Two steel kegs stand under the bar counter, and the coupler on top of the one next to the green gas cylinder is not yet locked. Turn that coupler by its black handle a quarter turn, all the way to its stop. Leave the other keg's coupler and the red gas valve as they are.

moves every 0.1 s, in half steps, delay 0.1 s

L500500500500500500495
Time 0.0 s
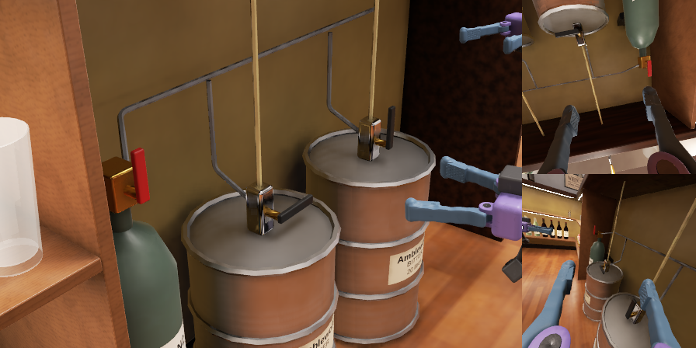C528 R606595555412507453454506588100e721608540 L552606432418507557444508418100e581537358

L497504505502498496500
L494510517505496491490
L490520529508494484500
L486526536511490479495
L484530544514488473500
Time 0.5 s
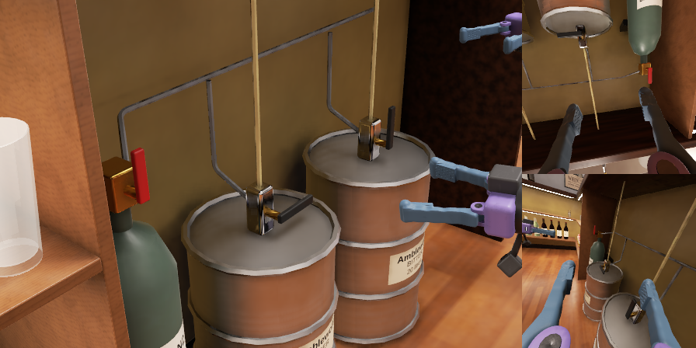C528 R606595555412507453454506588100e721608540 L550610437417512554448517416086e582541357

L483532550515488472495
L483534550516488470500
L483534550516486470495
L482534552516486470500
L482532552516488470495
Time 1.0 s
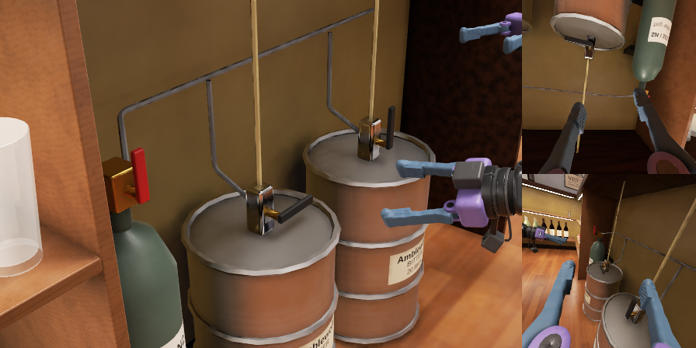C528 R606595555412507453454506588100e721608540 L545619450415527546467542415075e588557359

L484532553516488470500
L484532553516486470494
L484532553517486471500
L484532553517488471495
L486530554516488470500
